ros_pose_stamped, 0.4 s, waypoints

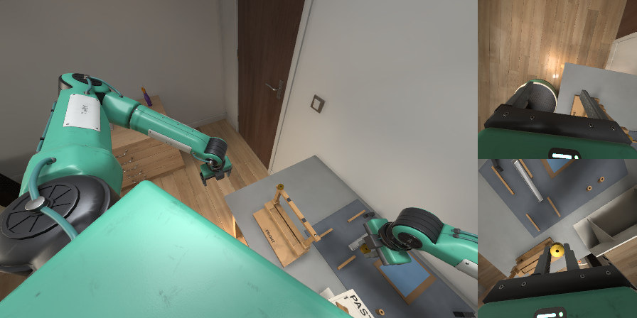R 452 -234 320, 2 -1 -100, -82 -58 -1, 26. L 417 342 312, 8 15 -98, 86 -51 -1, 97. Base. Head 32 50. Camera 121 41 933, 54 34 -77, 53 -85 0
right_pose: {position: {x: 0.4521, y: -0.2343, z: 0.3201}, orientation: {x: 0.888, y: -0.459, z: 0.013, w: 0.001}}
right_gripper: {position: 0.0264}
left_pose: {position: {x: 0.4171, y: 0.3416, z: 0.3119}, orientation: {x: -0.866, y: -0.493, z: -0.074, w: 0.047}}
left_gripper: {position: 0.0965}
base: {forward: 0.0000, left: 0.0000, turn_left: 0.000}
head: {pan: 0.562, tilt: 0.872}

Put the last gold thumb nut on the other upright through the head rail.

right_pose: {position: {x: 0.4569, y: -0.1383, z: 0.3130}, orientation: {x: 0.943, y: -0.333, z: 0.016, w: 0.006}}
right_gripper: {position: 0.0003}
left_pose: {position: {x: 0.4172, y: 0.3418, z: 0.3117}, orientation: {x: -0.866, y: -0.493, z: -0.074, w: 0.047}}
